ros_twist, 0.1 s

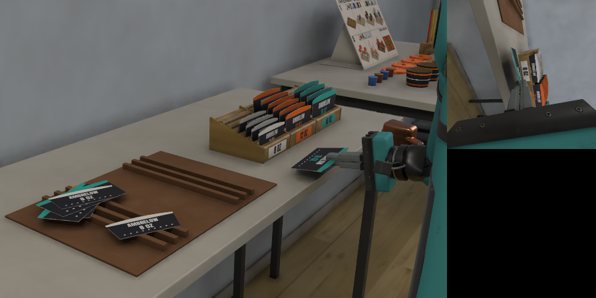R 355 -424 27, 98 -5 -18, 18 4 98, 0. Camera 16 602 430, 48 -81 -34, -86 -51 2

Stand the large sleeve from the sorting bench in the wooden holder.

twist: {linear: {x: 0.070, y: -0.113, z: 0.118}, angular: {x: -1.16, y: 0.79, z: 0.46}}
gripper: {position: 0.000}
